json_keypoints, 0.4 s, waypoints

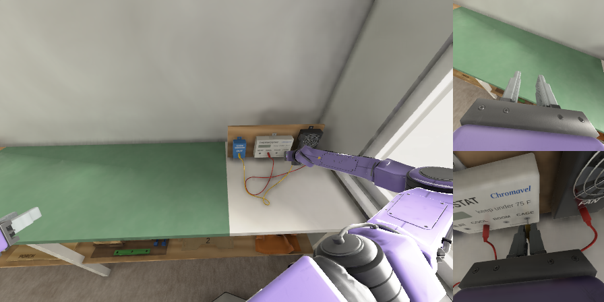R 507 -636 78, 66 -34 -67, -45 -89 0, 11. L 527 317 281, 84 -17 -52, -20 -98 0, 34. Base. Head -29 41. Camera 124 -41 658, 66 -36 -66, -48 -88 0
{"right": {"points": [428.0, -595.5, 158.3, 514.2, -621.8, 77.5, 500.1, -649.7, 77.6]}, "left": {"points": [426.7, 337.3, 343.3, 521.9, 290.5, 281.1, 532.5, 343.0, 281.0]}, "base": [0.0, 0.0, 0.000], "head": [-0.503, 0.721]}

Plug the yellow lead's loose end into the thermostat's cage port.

{"right": {"points": [435.3, -598.5, 157.9, 519.0, -629.9, 77.2, 510.0, -647.8, 77.3]}, "left": {"points": [426.6, 337.5, 343.3, 521.8, 290.7, 281.1, 532.4, 343.2, 281.0]}, "base": [0.2, 0.0, 0.000], "head": [-0.501, 0.721]}
